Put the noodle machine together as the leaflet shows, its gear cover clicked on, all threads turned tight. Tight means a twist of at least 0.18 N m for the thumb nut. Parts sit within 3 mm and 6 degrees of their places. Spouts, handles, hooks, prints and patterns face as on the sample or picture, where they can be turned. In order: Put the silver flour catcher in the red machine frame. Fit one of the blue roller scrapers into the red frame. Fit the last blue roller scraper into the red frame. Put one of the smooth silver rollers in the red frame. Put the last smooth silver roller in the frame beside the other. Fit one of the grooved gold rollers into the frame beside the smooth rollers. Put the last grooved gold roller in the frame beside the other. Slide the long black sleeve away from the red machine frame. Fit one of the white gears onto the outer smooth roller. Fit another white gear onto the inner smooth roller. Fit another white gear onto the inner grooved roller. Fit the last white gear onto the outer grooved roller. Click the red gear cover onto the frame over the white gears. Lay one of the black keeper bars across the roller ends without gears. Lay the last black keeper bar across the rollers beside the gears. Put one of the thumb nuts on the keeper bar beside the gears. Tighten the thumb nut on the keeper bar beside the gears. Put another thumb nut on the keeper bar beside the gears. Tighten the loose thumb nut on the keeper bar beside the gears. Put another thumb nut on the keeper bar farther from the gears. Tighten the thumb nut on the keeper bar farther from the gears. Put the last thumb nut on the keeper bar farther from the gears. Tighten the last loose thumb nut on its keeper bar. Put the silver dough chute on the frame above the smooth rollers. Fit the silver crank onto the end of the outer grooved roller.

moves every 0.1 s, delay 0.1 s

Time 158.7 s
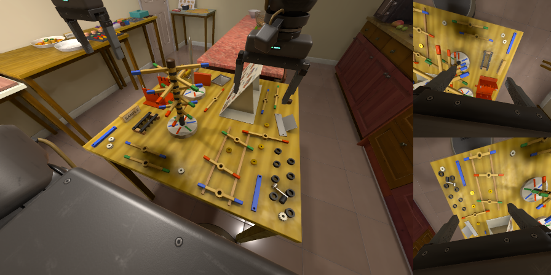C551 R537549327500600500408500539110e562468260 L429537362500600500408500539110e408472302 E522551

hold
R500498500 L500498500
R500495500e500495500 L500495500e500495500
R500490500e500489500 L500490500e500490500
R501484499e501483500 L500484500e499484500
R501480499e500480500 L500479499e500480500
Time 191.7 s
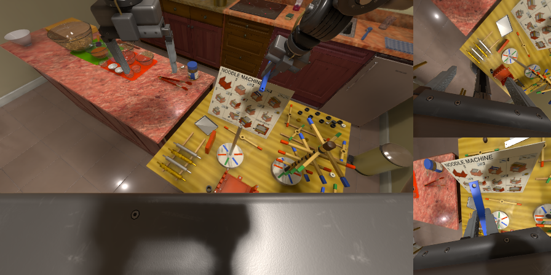C560 R559581364482592535591528471015e622510307 L468553332501600498600499501110e418469290 E500560

B500500489
B499500477
L501499500 B500500462
R504500500 B500500450
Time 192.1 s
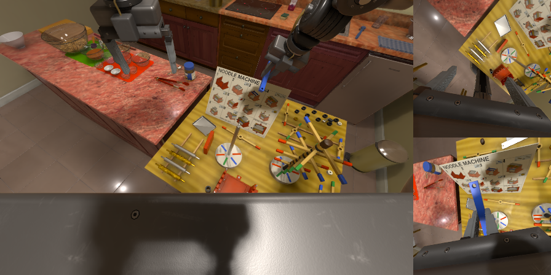C560 R559581364483592535591528471015e623510308 L468553332501600499600499501110e419469291 E500560

B500500439
L504500500 B500500430
R502499498 B500500425
R500499498 B500500422
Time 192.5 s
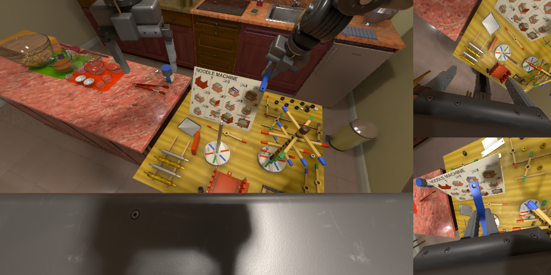C560 R560581364483592535591528471015e625510304 L468553332501600498600499501110e420469293 E500560

B500500423
B500500425
B499500432
B499500441
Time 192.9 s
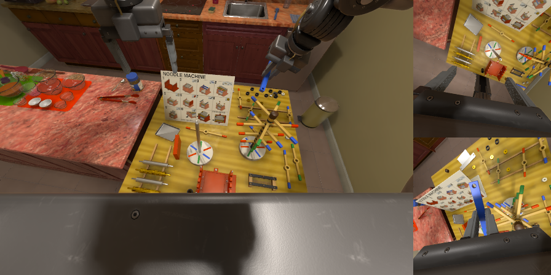C560 R560581364482592535591529471015e623510307 L468553332501600498600499501110e418469291 E500560

B500500451
R498499499 B500500464
L497500500 B500500480
R496500501
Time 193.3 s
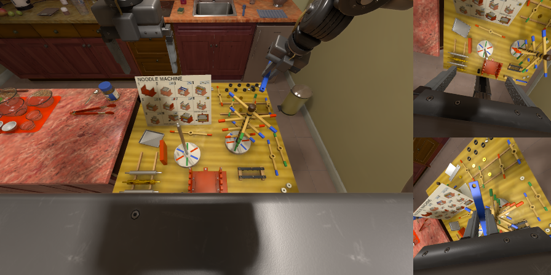C560 R560581364482592535591529471015e622510307 L468553332500600498600500501110e418469291 E500560

L496500500
hold
hold
hold
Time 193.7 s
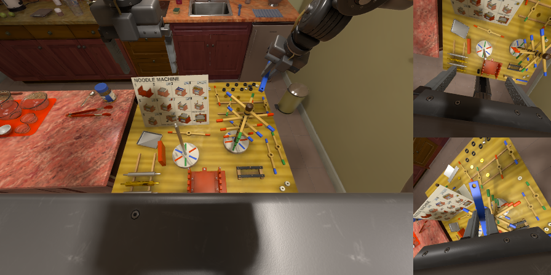C560 R559581364483592535591528471015e622510307 L468553332501600498600499501110e418469291 E500560

hold
hold
hold
hold
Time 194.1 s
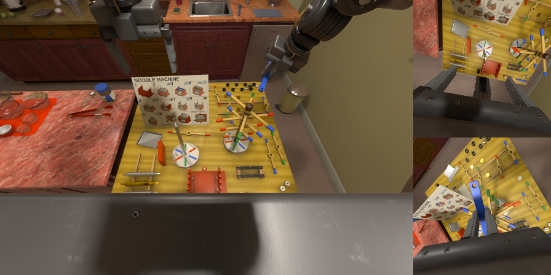C560 R559581364482592535591529471015e622510308 L468553332501600499600499501110e418469291 E500560

L492510502500501500460e491510510
L486522505500501500460e483517517
L477536509500502500460
L472543512500503500460
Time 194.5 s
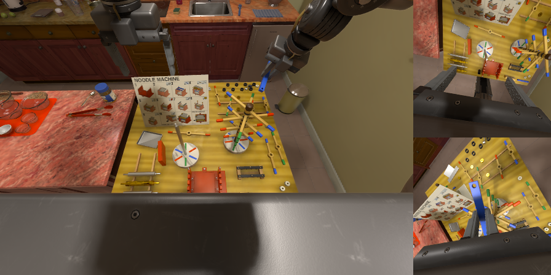C560 R559581364483592535591528471015e622510308 L466556333501600498600499500104e415472294 E500560

L468549513500503500460e475529522
L468550512501503500460e472535523
L467551512501503500460e469541524
L467550512501503500469e471542522
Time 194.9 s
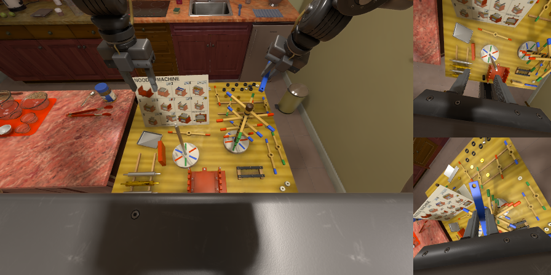C560 R559581364483592535591528471015e622510307 L453577338501600499600499496040e403487305 E500560

L467550512500503500500e471545520
L468550512500503500500e473545516
L468551512501503500500e474548513
L468550513501503500500e476546510
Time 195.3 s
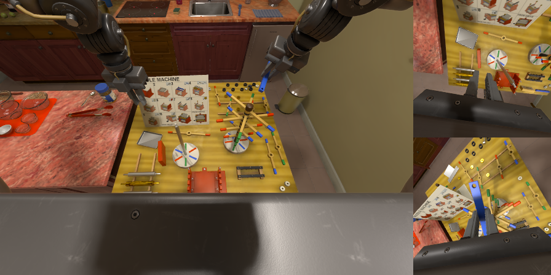C560 R559581364483592535591528471015e622510307 L440597343501600498600499492016e392505312 E500560

L467550512501504500500e479544507
L468550512501504500500e480545505
L468551512501503501500e483544504
L468550513501503500500e485540502
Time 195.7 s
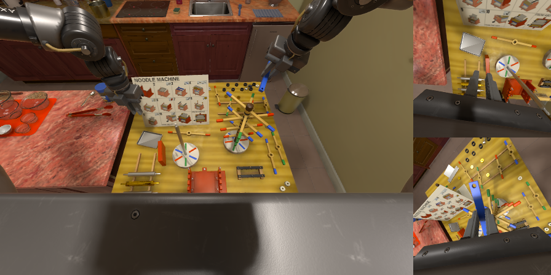C560 R559581364483592535591528471015e622510308 L428616348501600499599499487016e384522314 E500560

L468550513501503500500e486541500
L467551512501503500500e488541499
L469551512501503500500
L470551512501503500500
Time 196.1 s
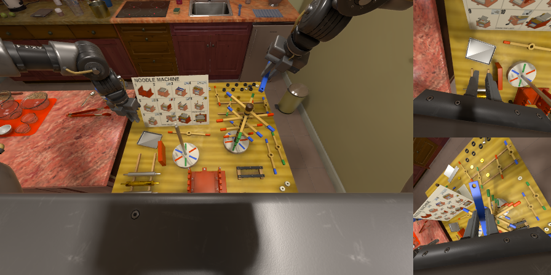C560 R559581364483592535591528471015e622510307 L417634352501600499599499483016e380534314 E500560

L473549511501503500500e498538500
L476547510501503500500e500537502
L481543508501503500500e503532502
L486536506
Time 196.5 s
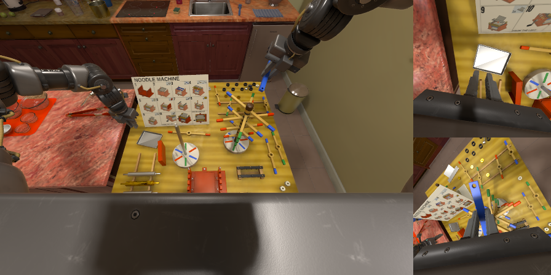C560 R559581364483592535591528471015e622510307 L405655357501600499598499479016e380550315 E500560

L492530503
L497523502501501500500
L500513501
hold
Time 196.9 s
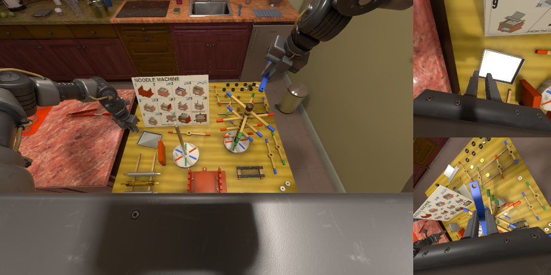C560 R559581364483592535591528471015e622510308 L402667359501600500597499477016e382557316 E500560

hold
hold
hold
L499512499
L499525499
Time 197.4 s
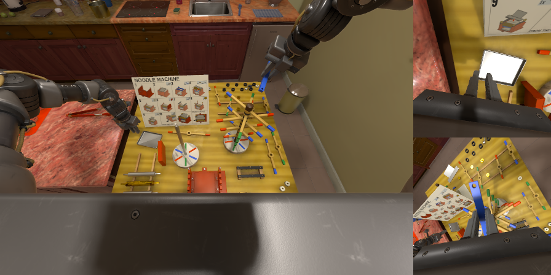C560 R559581364483592535591528471015e622510308 L402667359501600500597500477016e382558316 E500560

L498535499499500501500
L499535501
L499531500
L499523499
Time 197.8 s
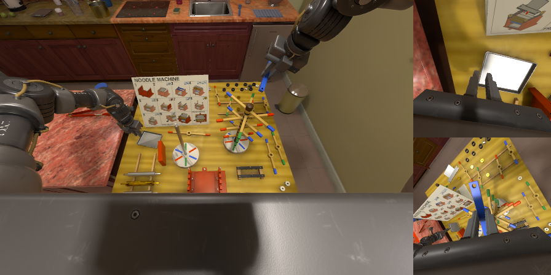C560 R559581364483592535591528471015e622510308 L401678359500600499597500477016e386565317 E500560

L499513499
hold
hold
hold
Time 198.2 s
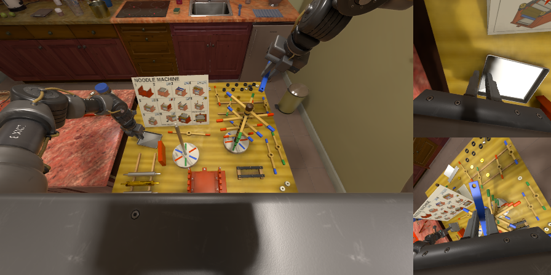C560 R559581364483592535591528471015e622510308 L401684358500600499597500477016e389570317 E500560

hold
L500500500500501500484
hold
L500500500
hold
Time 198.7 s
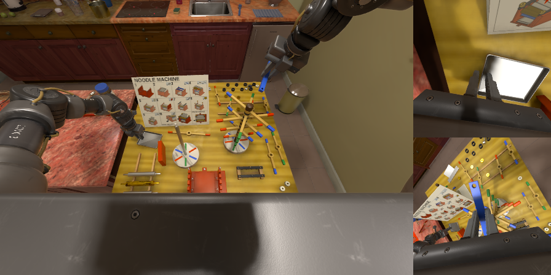C560 R559581364483592535591528471015e622510308 L401684358500600500597500476016e389570317 E500560

hold
hold
hold
hold
hold
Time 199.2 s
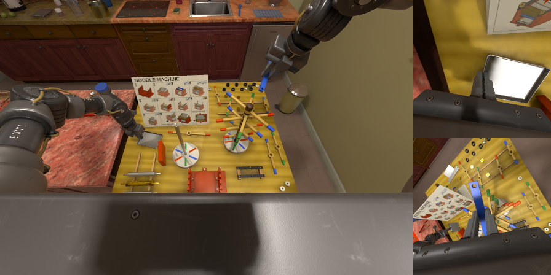C560 R559581364483592535591528471015e622510308 L401684358500600500597500476002e389570317 E500560

hold
L500492500
L500478500
L500459501500503500500
L500442500500506500500
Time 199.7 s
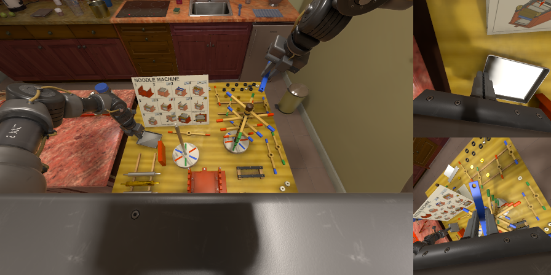C560 R559581364483592535591528471015e622510307 L401679358499600500597501476002e386565316 E500560

L500432499500509500500
Re500500500 L501427499500510500500e483448493
L501426500499511500500e487449492
L500425501499511500500e491448491
